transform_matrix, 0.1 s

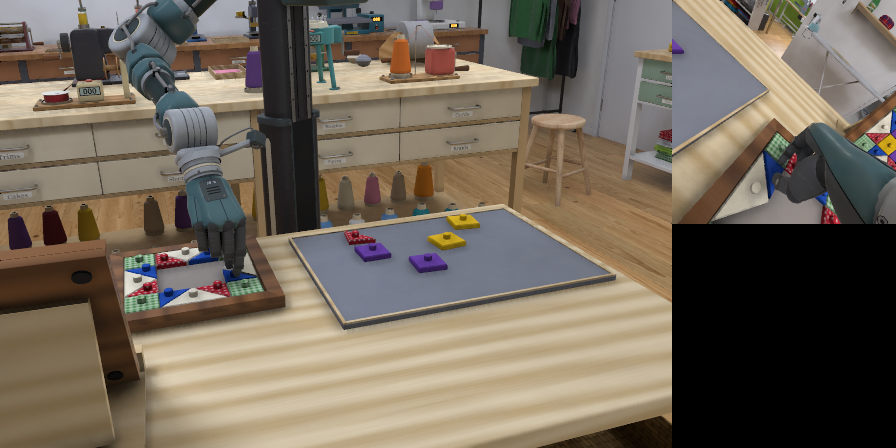R 316 -545 44, 2 1 -100, 92 -39 2, 6, tips 14 32 124, 16 61 125, 7 45 63, -10 42 56, -22 42 51. Base. Camera 1031 -1111 458, -62 70 -36, 76 66 -2
matrix: 0.386 0.922 0.023 0.316 0.922 -0.386 0.010 -0.545 0.018 0.017 -1.000 0.044; gripper: 0.006; thumb: 0.014 0.032 0.124; index: 0.016 0.061 0.125; middle: 0.007 0.045 0.063; ring: -0.010 0.042 0.056; little: -0.022 0.042 0.051
base: 0.000 0.000 0.000

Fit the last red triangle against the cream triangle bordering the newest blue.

matrix: 0.378 0.926 0.022 0.316 0.926 -0.378 0.010 -0.539 0.018 0.017 -1.000 0.054; gripper: 0.007; thumb: 0.014 0.031 0.124; index: 0.016 0.062 0.125; middle: 0.007 0.044 0.067; ring: -0.010 0.040 0.062; little: -0.022 0.040 0.055
